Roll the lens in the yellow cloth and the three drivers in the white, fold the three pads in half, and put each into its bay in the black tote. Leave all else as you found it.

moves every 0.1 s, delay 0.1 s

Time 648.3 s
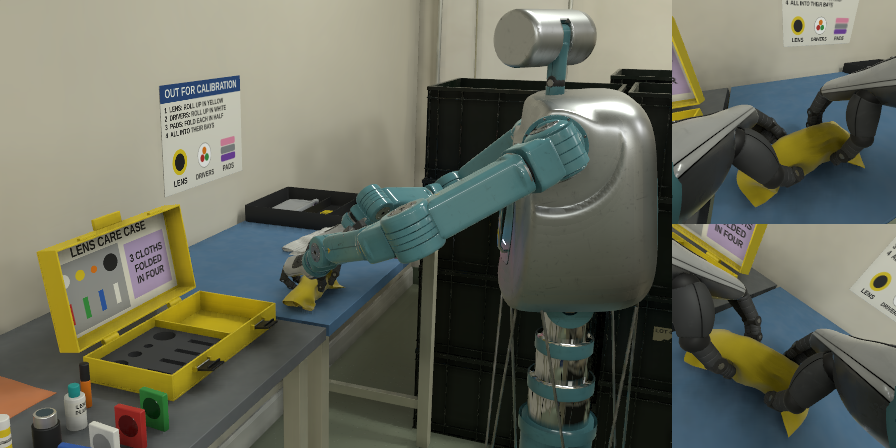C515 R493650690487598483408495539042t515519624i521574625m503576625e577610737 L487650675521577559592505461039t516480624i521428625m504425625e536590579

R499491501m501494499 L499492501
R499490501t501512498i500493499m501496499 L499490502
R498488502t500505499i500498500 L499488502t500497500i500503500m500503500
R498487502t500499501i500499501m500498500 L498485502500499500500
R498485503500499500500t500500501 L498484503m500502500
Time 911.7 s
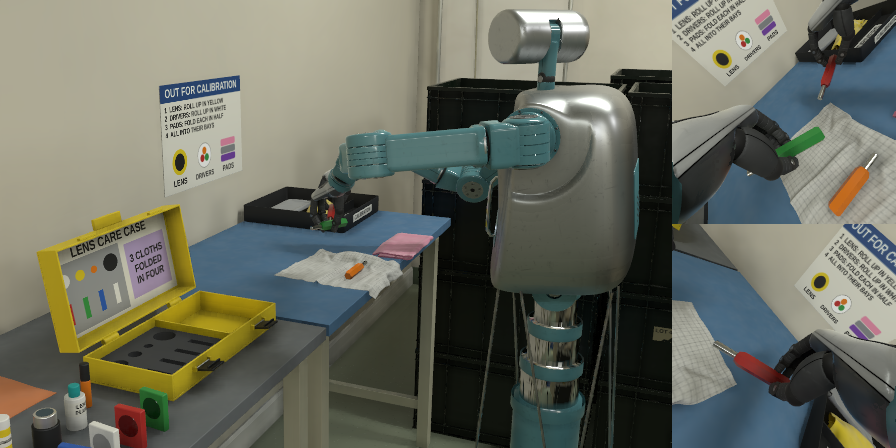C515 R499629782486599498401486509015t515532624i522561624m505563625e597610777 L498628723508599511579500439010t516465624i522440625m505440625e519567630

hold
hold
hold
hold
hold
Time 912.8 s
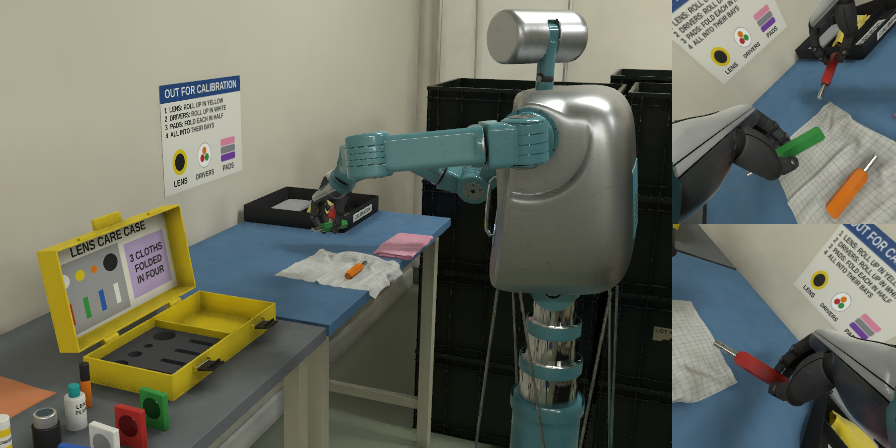C515 R500630782486599497401486510015t516532624i522561624m505563625e598611777 L499630724509599510580499441010t516465624i522440625m505440625e519567633

R509502499499501500500 L506508506497496498500
R510503499498502499500 L506508506497496498500
R510503499498502499500 L507509505497497498500
R510502499 L507510505497497498500
R511503499499502500500 L506509506497496497500
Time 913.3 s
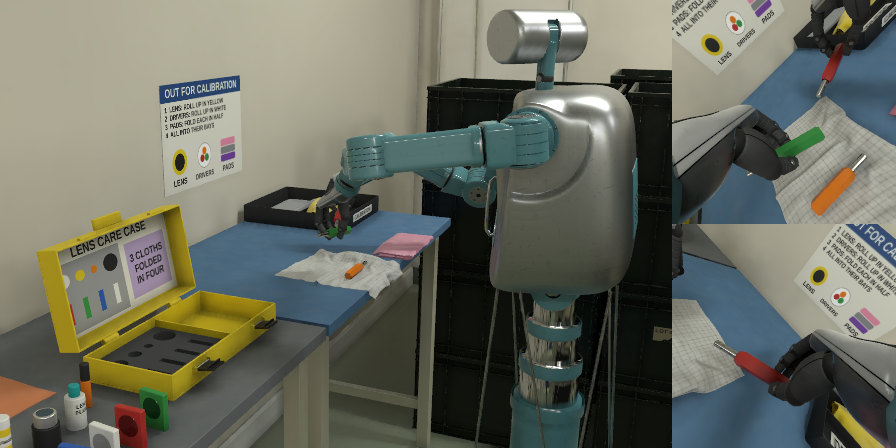C515 R505631782487599495402487513015t516532624i522561624m505563625e602614778 L502634727512599505584493446010t516465624i522440625m505440625e519569639

R512503499498502500500 L506509506496496497500
R512503498498502499500 L506509505496497497500
R511503499498502499500 L505509504497497497500
R511503499 L503508504497497497500
R511503499498501500500 L503508504497497497500
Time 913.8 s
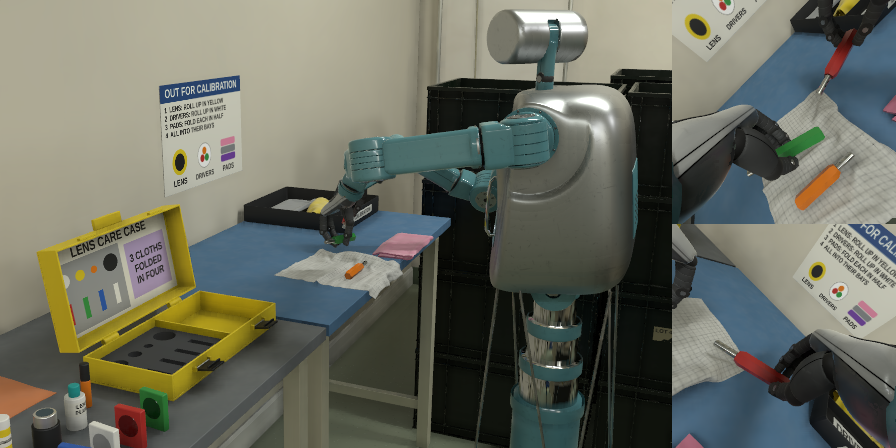C515 R511633781487599493402489517015t516532624i522561624m505563625e607617778 L506639730517599499586485452010t516465624i522440625m505440625e521572646

R511503499498502500500 L503508504497497496500
R510503498 L503508504497498495500
R510503498499501500500 L502509503496498495500
R509502499498502500500 L502509503496497495500
R508502500 L502508503496497494500
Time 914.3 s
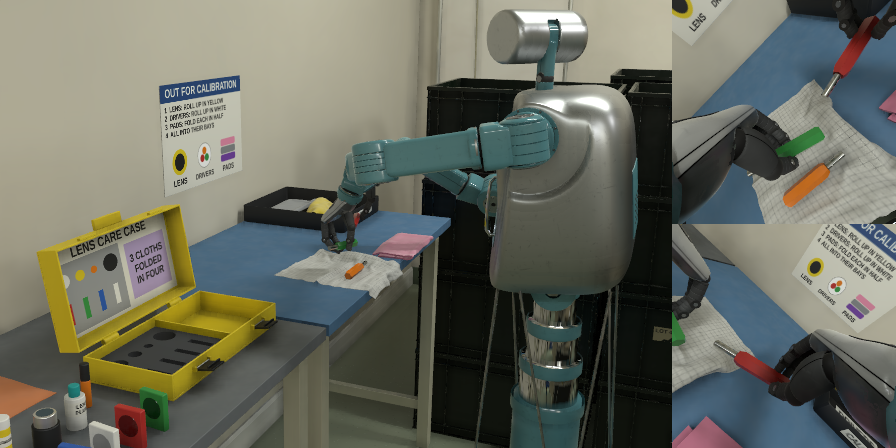C515 R517634780487599491403489520015t516532624i522561624m505563625e613620777 L507644731525597494587475458010t516465624i522440625m505440625e523574652

R507502500499501499500 L502507502497498495500
R506502499 L502506502497499495500
R505501499499501500500 L501505502498499496500
R504500500 L501503502498499497500e503499507
R502500500
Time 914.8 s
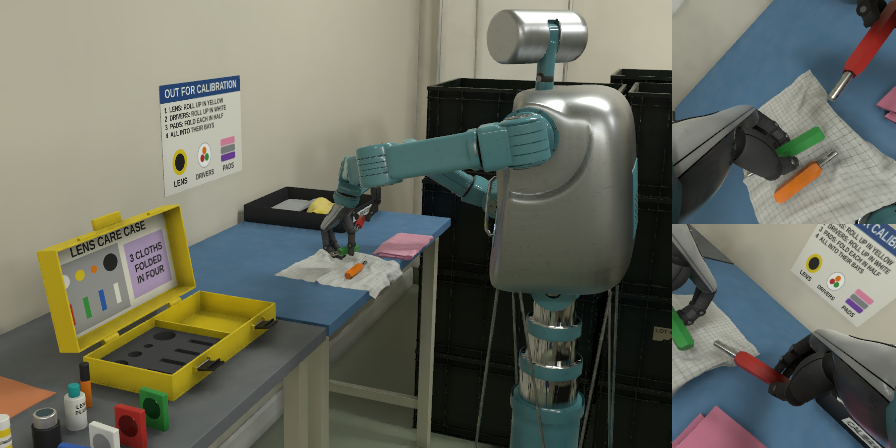C515 R521636780487599489403490522015t516532624i522561624m505563625e616621777 L509648732535593489585464463010t516465624i522440625m505440625e525577658

hold
hold
L500500500
hold
L500502499501499500500
L500503498501497500500
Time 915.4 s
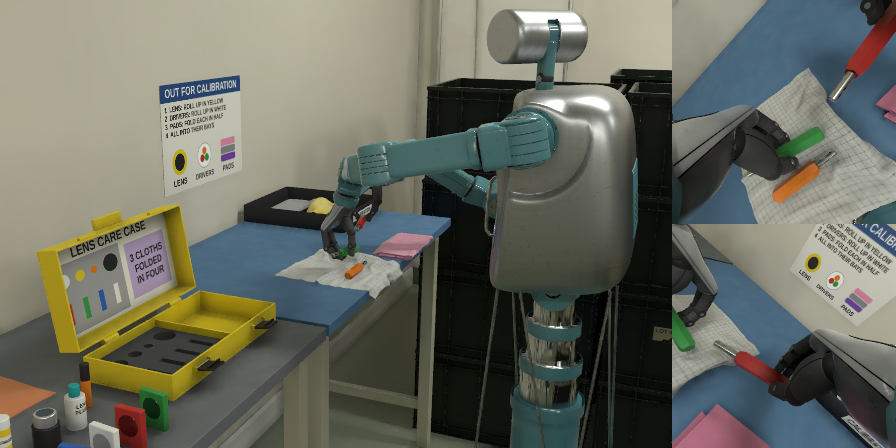C515 R521636780487598489403490523015t516532624i522561624m505563625e616621777 L509648733536593489585463464010t516465624i522440625m505440625e526576659

L500504498500496500500
L500505498500496500500
L500506498501497500500
L500506498501496499500
L500505498501496499500
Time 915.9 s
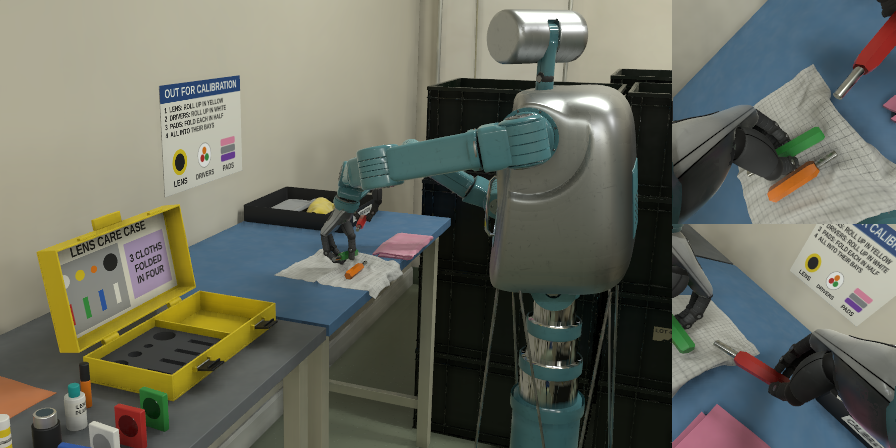C515 R521636780487598489403490523015t516532624i522561624m505563625e616621777 L509651732537593492587463469010t516465624i522440625m505440625e526578658

L500505498501496500500
L500505498501496500500
L500505498500496500500
L500504499500497500500t500490497i499508498m500503499
L500503499501498500500
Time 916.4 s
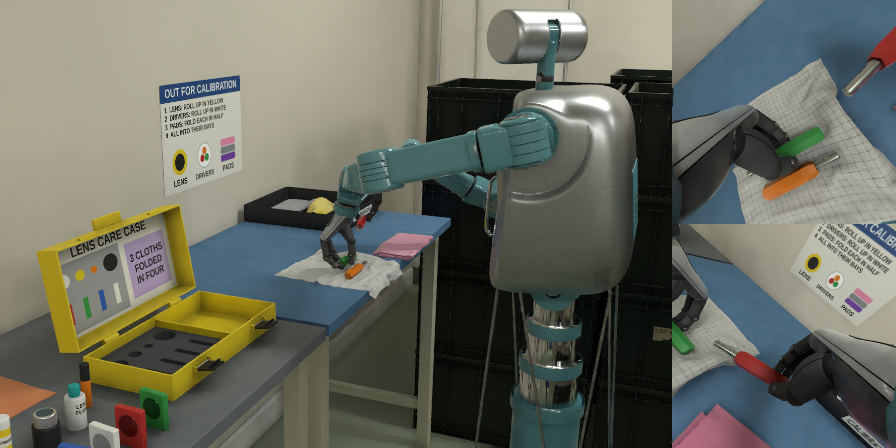C515 R521636780487598489403490523015t516532624i522561624m505563625e616621777 L509654731538593496589463475010t516465624i522440625m505440625e526579657

L500502499
L500501499500499500500
L501501500
Lt501491498i499507498
L500500500500500499500t501493498i499506498
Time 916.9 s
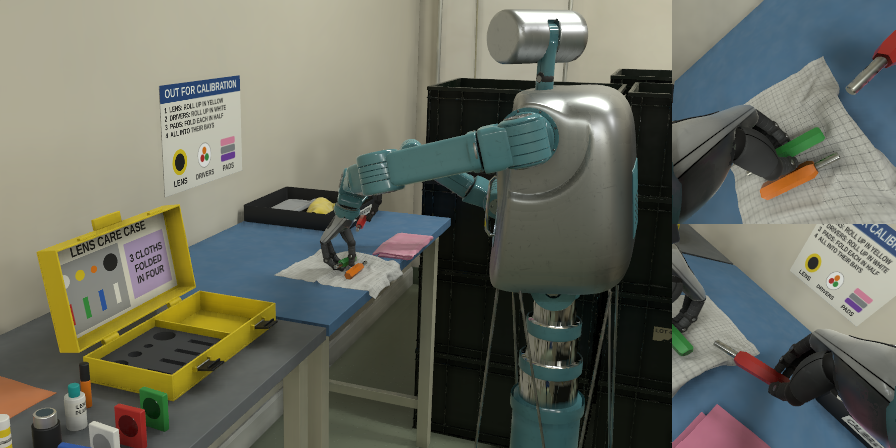C515 R521636780487598489403490523015t516532624i522561624m505563625e616621777 L509655731538593497590463477010t515465624i521440626m504440625e526580656

L500499500500500498500
L500499500499501497500t500495499i500504499m500501500
L500499500498501496500t500501500i500500499m500498500
L500499500498501495500t500504500i500497500m500496500
L500499500498501495500t500504500m500497500
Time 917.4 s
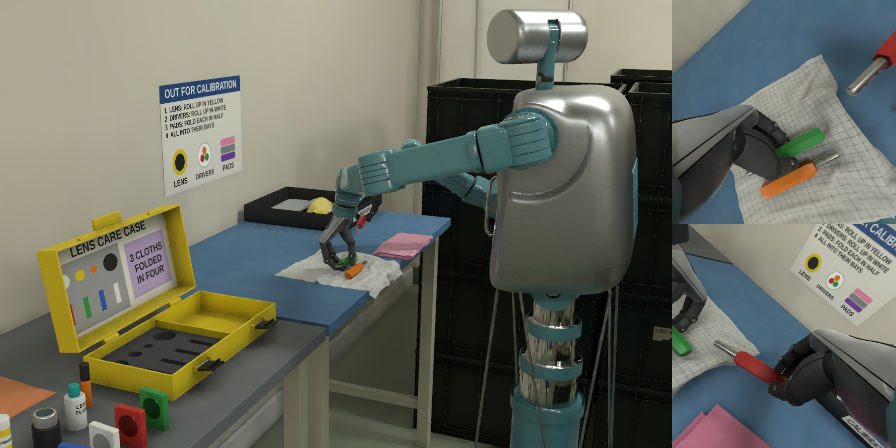C515 R521636780487598489403490523015t516532624i522561624m505563625e616621777 L509654731543590495587457477012t515466624i521439625m504439625e526580657

L500499500498501495500t500507500i500495500m500496500
L501499500498501494500t500505501i500496500
L501499500498501494500t500506500i500494499m500496500
L501499500499502495500t500503500i500497500
L501498500499502497500t500502500i500498500m500497500
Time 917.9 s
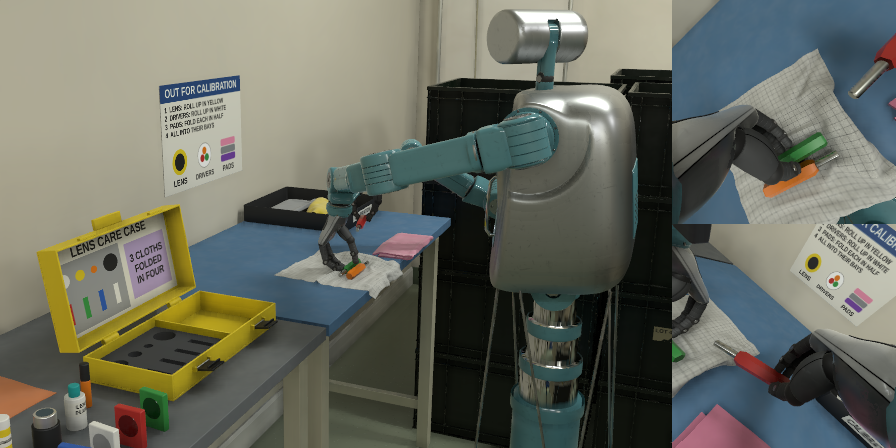C515 R521636780487598489403490523015t516532624i522561624m505563625e616621777 L510654730552585491582448476026t515474624i521432625m504433625e528581661

L500498500499501498500t500502500i500498500m500497500
L499497500499501500500i500499500
L499497500500502501500i500498500
L499496500501502502500
L499496500501501502500t500501500m500499500
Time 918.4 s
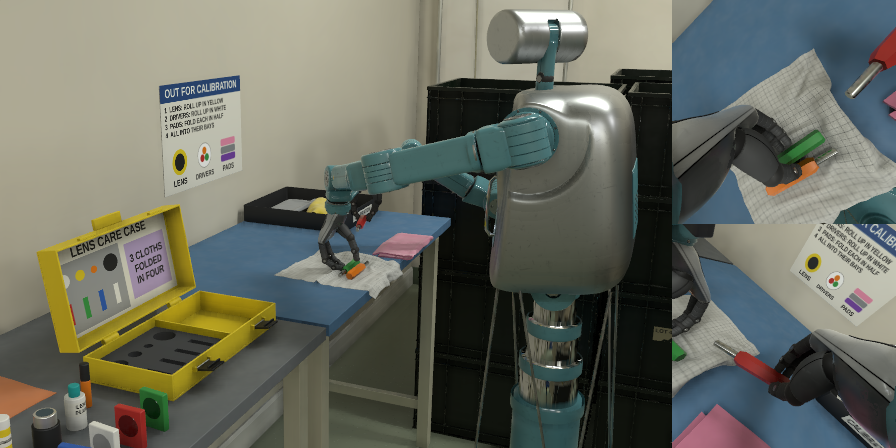C515 R521636780487598489403490523015t516532624i522561624m505563625e616621777 L510652730552584488580446474032t515476624i521430625m504430625e529580662

L498495499501501503500
L498495499501502503500
L499495499501502503500
L499495499501502504500e496493493
L497494498502503505500e494492491
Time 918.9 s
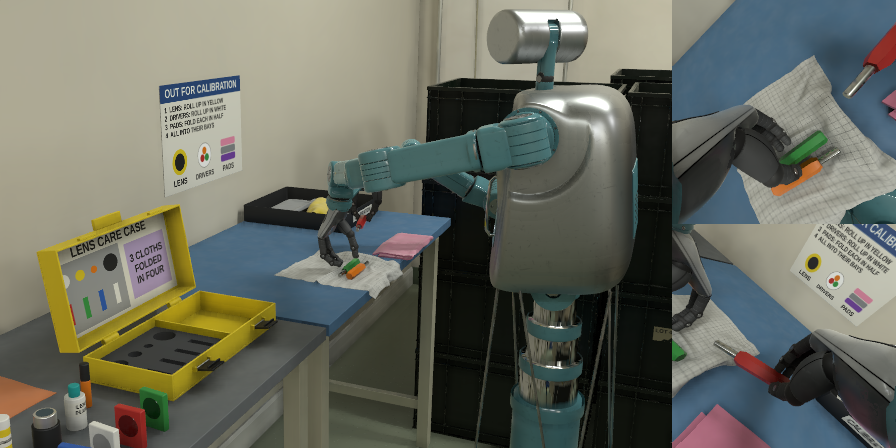C515 R521636780487598489403490523015t516532624i522561624m505563625e616621777 L509650730547587489582452471033t515477624i521429625m504429625e527579660

L497493496503503506500
L497492493504504507500
L495492491505505508500
L495492489506505508500
L495492488507505508500
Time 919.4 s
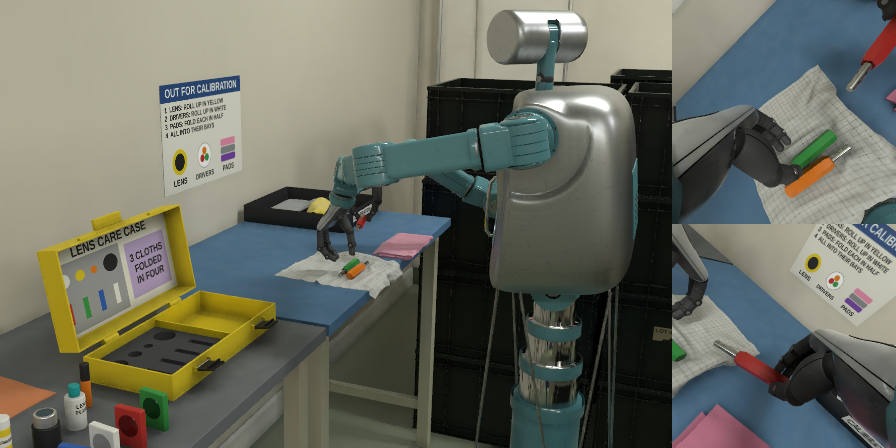C515 R521636780487598489403490523015t516532624i522561624m505563625e616622777 L506646727534594492585465461033t515477624i521429625m504429625e523575651

L494491487507506509500
L494492487507506509500
L495493488507505507500
L496494489507505506500
L497495491506504505500
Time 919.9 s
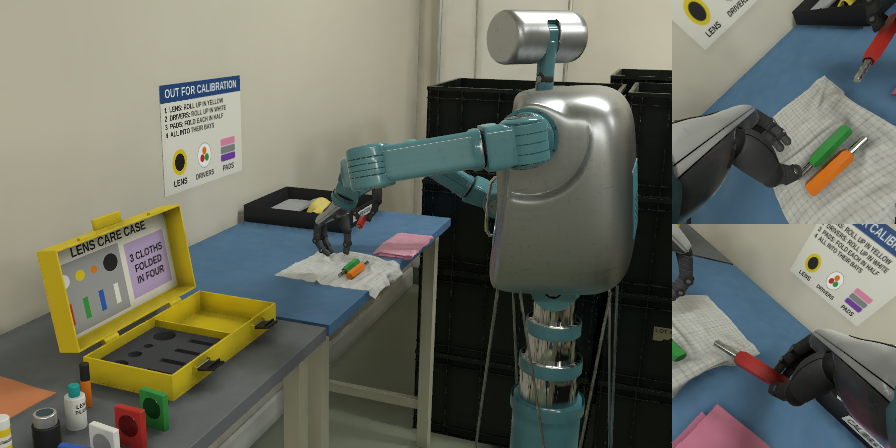C515 R521636780487598489403490523015t516532624i522561624m505563625e616622777 L503642720519598502585484449033t515477624i521429625m504429625e520573637

L497496494504503504500
L498498497
hold
hold
R500500499 L500500496501501501500
